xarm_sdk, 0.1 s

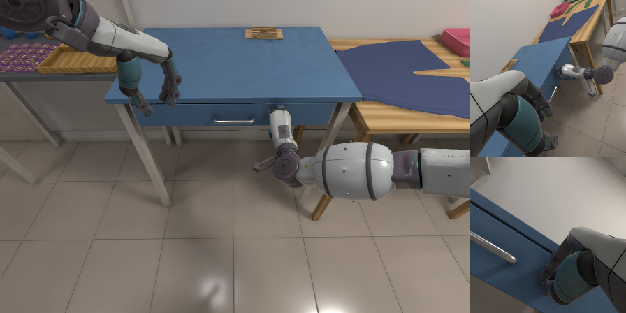R 882 -140 36, 87 1 -49, 49 0 87, 0, tips 20 48 152, 30 62 154, 6 63 153. L 620 158 303, 0 0 -100, -76 65 0, 30, tips 21 -33 153, 30 -84 155, 6 -84 155. Base. Head 0 50. Camera 231 0 593, 64 0 -77, 0 -100 0
right.set_servo_cartesian([882.0, -140.5, 35.8, 119.4, -0.1, 90.7])
right.set_gripper_position(0)
right.move_thumb(20.2, 47.8, 152.3)
right.move_index(29.9, 62.2, 154.1)
right.move_middle(6.0, 63.1, 153.5)
left.set_servo_cartesian([620.3, 158.1, 303.1, 179.7, 0.1, -130.3])
left.set_gripper_position(216)
left.move_thumb(21.0, -33.0, 153.2)
left.move_index(30.0, -83.5, 154.9)
left.move_middle(5.6, -83.7, 154.8)
base.move(0.0, 0.0, 0.0)
head.move(0.0, 50.1)

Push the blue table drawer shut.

right.set_servo_cartesian([887.9, -140.7, 35.8, 119.4, -0.1, 90.7])
right.move_thumb(20.7, 50.3, 151.6)
right.move_index(30.0, 63.5, 154.5)
right.move_middle(6.0, 63.4, 153.6)
left.set_servo_cartesian([620.4, 158.2, 303.4, 179.8, 0.1, -130.3])
left.set_gripper_position(219)
left.move_thumb(21.0, -32.5, 153.5)
left.move_index(30.0, -82.6, 154.4)
left.move_middle(5.6, -83.6, 154.8)
base.move(-0.2, -0.1, 0.0)
head.move(0.0, 50.0)
